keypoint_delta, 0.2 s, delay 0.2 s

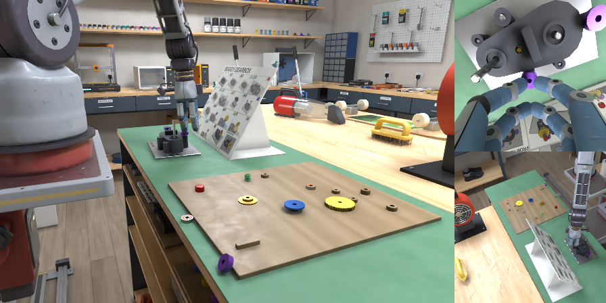R -121 212 1051, 8 100 2, 2 -2 100, 7, tips 17 -11 147, 18 12 147, -18 5 145, -18 -4 145. Base. Camera 289, 0 27 96, 100 0 0

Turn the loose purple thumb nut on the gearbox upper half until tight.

R499503500501500489502500511t502493499i500505499m500510501r500488501
